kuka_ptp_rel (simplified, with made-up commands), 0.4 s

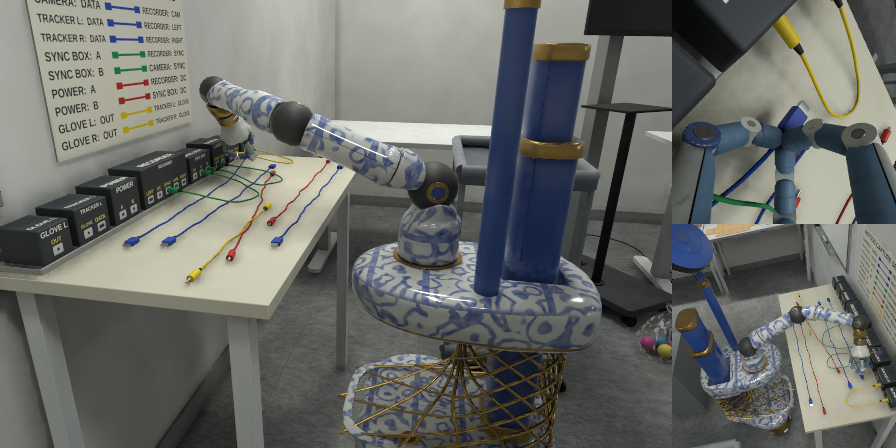R joints -13 66 -80 55 33 78 123, 604 -295 839, -11 -58 -81, -93 -22 29, 2, tips 0 -10 132, 6 3 131, -7 5 133. Torso joints 301. Base. Camera 74 1070 1156, 18 -92 -35, -98 -19 1

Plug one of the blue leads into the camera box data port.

PTP_REL {A1 -1.50, A2 -1.09, A3 -0.02, A4 2.80, A5 -0.28, A6 -2.13, A7 -2.40}
GRIP(0.3)
